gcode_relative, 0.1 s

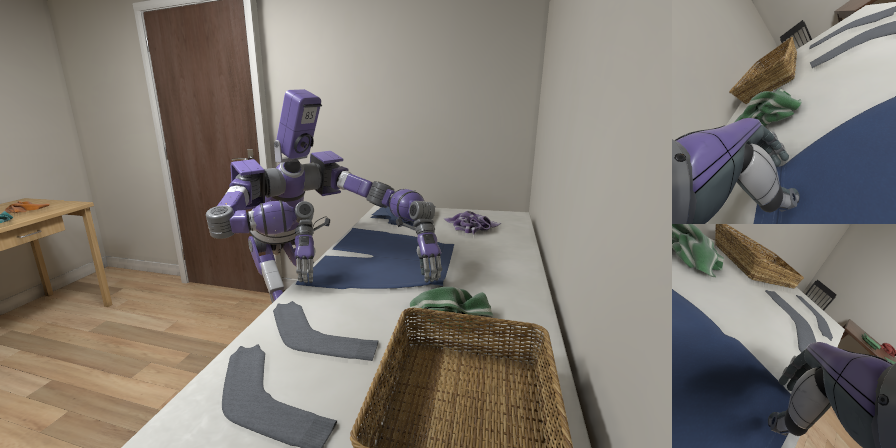R 547 -151 809, 1 -1 -100, 86 -51 2, 41, tips 15 19 124, 21 75 125, 4 75 126, -12 76 122. L 772 172 809, 3 -2 -100, -90 43 -4, 41, tips 15 -19 124, 21 -75 125, 4 -75 125, -12 -76 122. Base. Camera 1723 -688 1393, -84 46 -30, 50 87 -5

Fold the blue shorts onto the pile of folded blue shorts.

T1 G91 G1 X0.1 Y-0.4 Z-1.4
T2 G91 G1 X0.9 Y-0.2 Z-2.0 A0.0 B0.0 C0.0 S41.8
